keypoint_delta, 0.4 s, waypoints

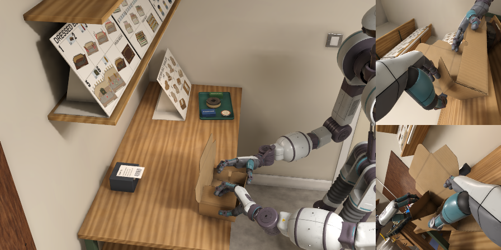R 235 1251 1375, -20 11 -97, -96 -24 17, 115, tips 26 24 157, 30 158 132, 10 162 129. L 131 1204 1182, -75 58 30, 7 53 -85, 56, tips 21 -20 153, 29 -95 154, 5 -97 155. Base. Camera 2149, 0 57 82, 100 0 0

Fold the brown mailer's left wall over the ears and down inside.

R499505501497493500505503498t511505500m494499501 L470507521509503519536533510t500491499i500507499m500507499 B500500500
